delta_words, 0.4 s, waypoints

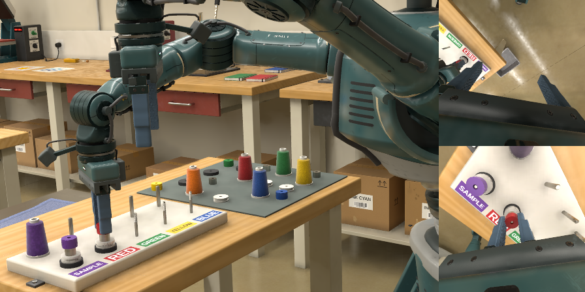R -227 411 1231, 0 100 0, -41 0 91, 23. L -112 200 1013, 0 100 0, 0 0 -100, 110. Base. Camera 479, -1 22 98, 100 5 0

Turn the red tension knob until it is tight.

R right 1 near 2 cw 52 close 23 L up 1 B500500500
